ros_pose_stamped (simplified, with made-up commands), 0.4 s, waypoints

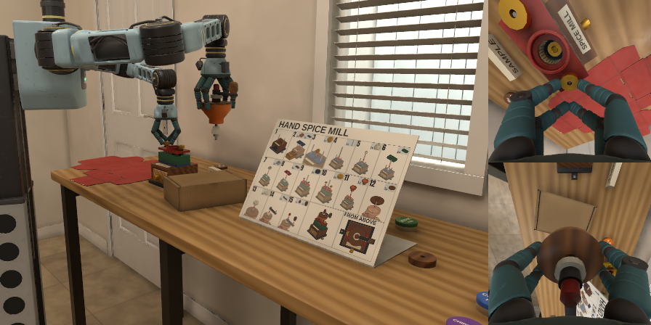R 490 -156 302, 0 0 -100, 92 39 0, 76, tips 19 -45 131, 19 47 131, -19 47 131, -19 -45 131. L 391 161 150, 2 8 -100, -98 22 0, 19, tips 18 17 130, 19 -18 131, -19 -7 127, -19 5 127. Base. Camera 148 -1403 406, 32 92 -21, 95 -33 1
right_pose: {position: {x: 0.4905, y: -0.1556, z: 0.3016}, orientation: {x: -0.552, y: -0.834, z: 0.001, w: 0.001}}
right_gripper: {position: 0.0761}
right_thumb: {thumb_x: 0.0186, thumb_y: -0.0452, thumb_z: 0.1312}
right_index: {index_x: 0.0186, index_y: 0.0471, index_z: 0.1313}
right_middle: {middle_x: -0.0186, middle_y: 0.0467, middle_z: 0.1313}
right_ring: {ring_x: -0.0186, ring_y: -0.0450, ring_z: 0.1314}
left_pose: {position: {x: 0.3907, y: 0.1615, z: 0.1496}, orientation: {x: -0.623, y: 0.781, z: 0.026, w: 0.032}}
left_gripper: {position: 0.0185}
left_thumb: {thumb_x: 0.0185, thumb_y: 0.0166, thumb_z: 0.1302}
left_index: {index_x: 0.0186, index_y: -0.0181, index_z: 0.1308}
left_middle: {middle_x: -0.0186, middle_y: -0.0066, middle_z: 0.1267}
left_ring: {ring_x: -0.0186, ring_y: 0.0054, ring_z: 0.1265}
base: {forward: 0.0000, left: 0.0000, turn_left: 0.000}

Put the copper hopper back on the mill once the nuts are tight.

right_pose: {position: {x: 0.4898, y: -0.1567, z: 0.3030}, orientation: {x: -0.552, y: -0.834, z: 0.000, w: 0.001}}
right_gripper: {position: 0.0614}
right_thumb: {thumb_x: 0.0177, thumb_y: -0.0167, thumb_z: 0.1280}
right_index: {index_x: 0.0266, index_y: 0.0051, index_z: 0.1223}
right_middle: {middle_x: -0.0106, middle_y: 0.0037, middle_z: 0.1223}
right_ring: {ring_x: -0.0156, ring_y: -0.0050, ring_z: 0.1224}
left_pose: {position: {x: 0.3913, y: 0.1585, z: 0.1502}, orientation: {x: -0.576, y: 0.816, z: 0.021, w: 0.035}}
left_gripper: {position: 0.0036}
left_thumb: {thumb_x: 0.0185, thumb_y: 0.0066, thumb_z: 0.1272}
left_index: {index_x: 0.0196, index_y: 0.0009, index_z: 0.1237}
left_middle: {middle_x: -0.0186, middle_y: -0.0016, middle_z: 0.1247}
left_ring: {ring_x: -0.0186, ring_y: 0.0014, ring_z: 0.1245}
base: {forward: 0.0000, left: -0.0001, turn_left: 0.000}
